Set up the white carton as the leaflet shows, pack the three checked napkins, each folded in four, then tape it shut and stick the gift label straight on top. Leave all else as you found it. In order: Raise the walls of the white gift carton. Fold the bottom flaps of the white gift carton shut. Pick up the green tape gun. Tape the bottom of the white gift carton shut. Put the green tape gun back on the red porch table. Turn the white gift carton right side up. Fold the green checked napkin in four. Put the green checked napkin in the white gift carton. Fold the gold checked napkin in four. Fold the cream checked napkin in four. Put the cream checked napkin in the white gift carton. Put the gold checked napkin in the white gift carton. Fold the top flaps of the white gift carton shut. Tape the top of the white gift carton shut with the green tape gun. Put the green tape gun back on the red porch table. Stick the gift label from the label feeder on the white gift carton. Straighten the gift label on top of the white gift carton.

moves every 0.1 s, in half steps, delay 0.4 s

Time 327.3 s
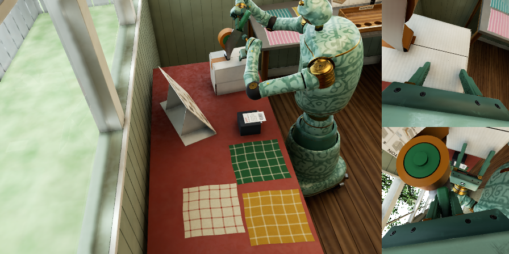C544 R547740693485545412583555514022e605766753 L556783687489577563599500516072e555762583

R475500485 L476504483 B490490500
R476502483 L476504483 B489490500
R476502483 L474504482 B489490500
R476502483 L474504482 B489490500
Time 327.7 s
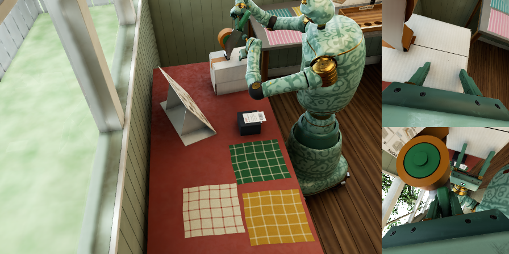C544 R547740693485545412582555514022e605765753 L556783687490577563599500516071e558762583

R473500484 L474504482 B489490500
R475500485e479496478 L476504483 B490490500
R478502483e481498478 L477504485 B490491500
R481502486e484496483 L479504486 B491492500
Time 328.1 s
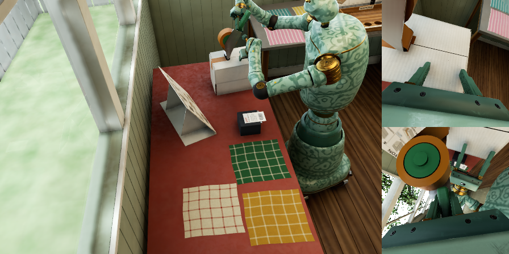C544 R547740693485545412582555514022e606764753 L556783687490577563599500516071e564762583

R484500489 L483504487 B492493500
R486500490 L486504490 B494494500
R490500493 L490504493 B496496500
R493502496 L493504496 B497497500
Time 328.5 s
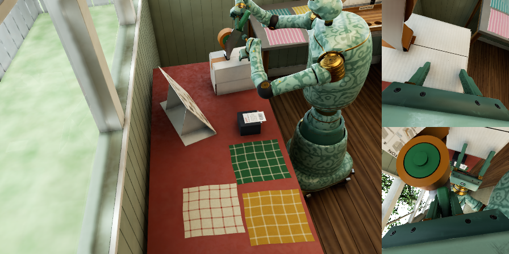C544 R547740693485545412583555514022e607763752 L556783687490577563599500516071e569762583

hold
L499504498
hold
hold
